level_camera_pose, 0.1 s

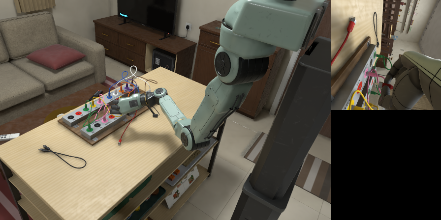R -194 813 1123, -70 47 53, -65 -13 -75, 0, tips 22 41 129, 25 66 131, 8 54 76, -14 51 67. Base. Camera 931, 5 58 81, 100 -9 0
R452703531430547553435487425000t500500500i500500500m500500500r500500500 B500500500

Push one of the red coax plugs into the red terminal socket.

R451704531430548553435488425000t500506497i501494497r500499501
